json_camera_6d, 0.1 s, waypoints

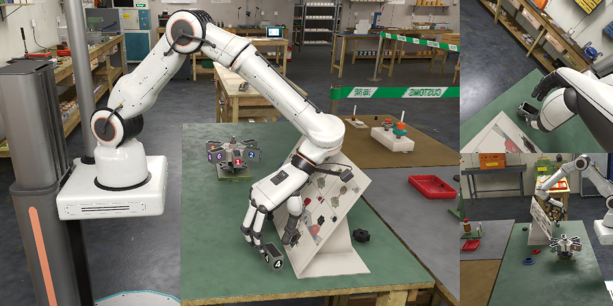R 108 219 924, -2 92 38, -93 13 -35, 48, tips 21 32 177, 33 101 178, 9 102 178, -14 58 93, -31 56 84. Base. Camera 1489, 1 -92 -38
{"arm": {"position": [0.108, 0.219, 0.924], "rotation": [0.370, 0.359, -0.857, -0.929, 0.127, -0.348], "gripper": 0.048, "thumb": [0.021, 0.032, 0.177], "index": [0.033, 0.101, 0.178], "middle": [0.009, 0.102, 0.178], "ring": [-0.014, 0.058, 0.093], "little": [-0.031, 0.056, 0.084]}, "base": [0.000, 0.000, 0.000]}

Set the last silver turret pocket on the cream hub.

{"arm": {"position": [0.108, 0.219, 0.924], "rotation": [0.375, 0.359, -0.855, -0.927, 0.128, -0.353], "gripper": 0.048, "thumb": [0.022, 0.033, 0.176], "index": [0.033, 0.100, 0.178], "middle": [0.009, 0.102, 0.178], "ring": [-0.014, 0.057, 0.092], "little": [-0.030, 0.056, 0.084]}, "base": [0.000, 0.000, 0.000]}
